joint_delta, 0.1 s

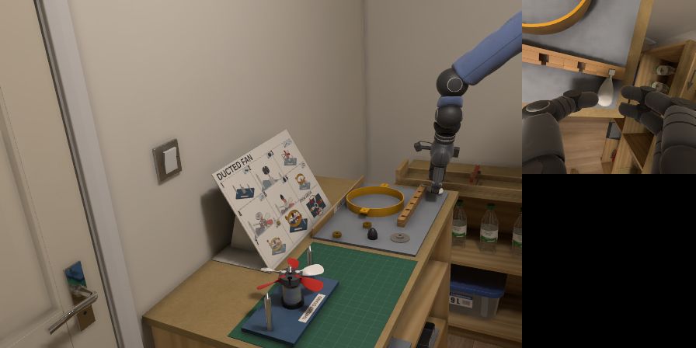R joints 99 85 -137 101 -47 -23 -171, 523 -782 42, 15 -25 -96, 5 -96 26, 32, tips 0 -28 158, 15 27 160, -15 27 160. Torso joints 930. Base. Camera 359 820 705, 42 -84 -35, -91 -41 -10

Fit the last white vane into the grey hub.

R448494537491517500492500t500500500i500500500m500500500 T499 B500500500
